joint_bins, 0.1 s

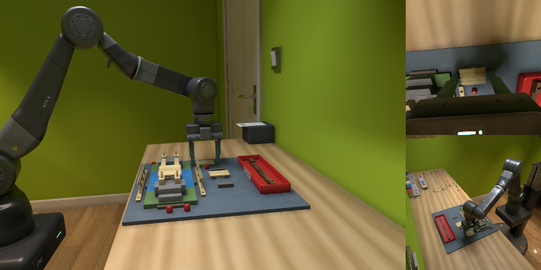R joints -19 43 69 0 69 -71, 623 128 876, 0 0 -100, 100 0 0, 69. Torso joints 348. Base. Camera 529 -765 1148, 10 97 -21, 99 -11 -4

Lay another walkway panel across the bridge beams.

128 128 128 128 128 128 160 128 128 128 128
